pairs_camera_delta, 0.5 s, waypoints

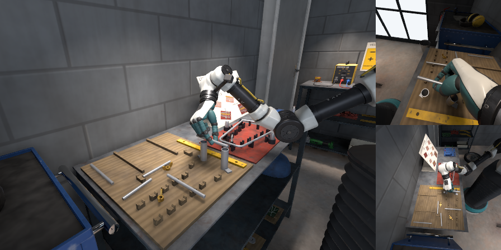R 80 50 630, 35 93 -9, -79 24 -57, 0, tips 15 35 124, 16 54 126, 6 45 63, -10 42 56, -22 42 50. Base. Camera 393, -2 -93 -36

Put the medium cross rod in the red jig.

position x=+136 y=-46 z=+130 rotation rx=+0.3 ry=-3.9 rz=-1.1 grip=+1 thumb thumb_x=+2 thumb_y=+15 thumb_z=-5 index index_x=+3 index_y=-16 index_z=-6 middle middle_x=+0 middle_y=-1 middle_z=+0 ring ring_x=+0 ring_y=+0 ring_z=+0 little little_x=+0 little_y=+0 little_z=+0 | base forward=+0 left=+0 turn_left=+0.0
